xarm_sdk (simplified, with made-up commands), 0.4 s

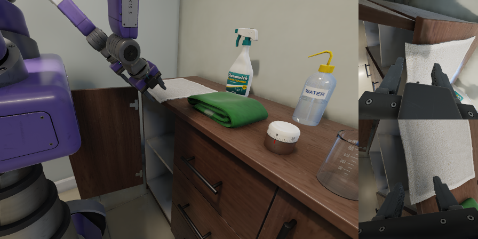R 430 159 829, 60 34 -72, 77 0 64, 55. L 432 391 828, 64 -8 -76, 77 0 64, 55. Camera 150 -420 1028, 50 74 -44, 84 -54 5
right.set_servo_cartesian([429.7, 159.4, 828.8, 138.2, -15.3, 103.0])
right.set_gripper_position(497)
left.set_servo_cartesian([431.9, 391.0, 827.7, 139.9, 3.7, 87.0])
left.set_gripper_position(497)

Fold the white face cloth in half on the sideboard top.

right.set_servo_cartesian([455.1, 159.6, 819.5, 138.3, -15.4, 103.0])
left.set_servo_cartesian([457.6, 391.2, 819.9, 140.0, 3.7, 86.9])
